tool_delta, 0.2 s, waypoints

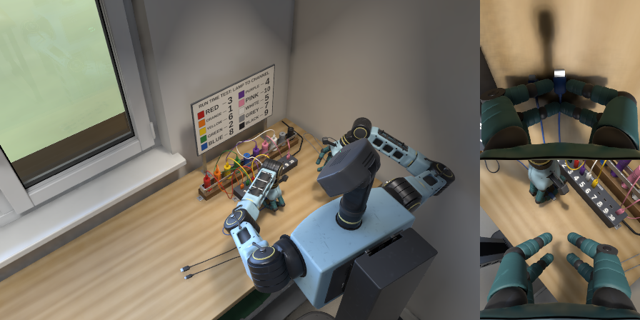R 308 1118 1091, -50 86 0, 0 0 100, 21, tips 19 -19 131, 19 19 131, -19 18 131, -19 -18 131. L 102 1302 1049, -1 100 0, 64 0 -77, 14, tips 19 15 109, 19 -15 109, -19 -6 110, -19 7 110. Base. Camera 1294, -1 70 71, 100 2 0

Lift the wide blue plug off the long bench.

R500501500500500500499t500500500i500500500m500500500r500500500 L500500502500500500493t500498499i500504498m500505497r500495497 B500500500
